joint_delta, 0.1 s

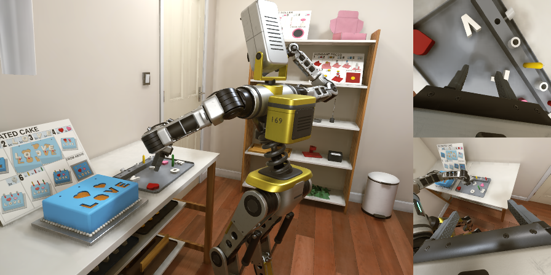R joints 96 93 -45 117 -43 86 -13, 303 -279 486, 40 67 -62, 83 -55 -5, 110. L joints 49 41 -65 98 -140 101 117, 459 268 44, 13 37 -92, 93 -37 -1, 59. Torso joints 420. Base. Camera -621 931 527, 71 -65 -26, -67 -74 4

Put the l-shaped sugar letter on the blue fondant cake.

R498504497502501497495500 L530485476476515492511500 T502 B500500500
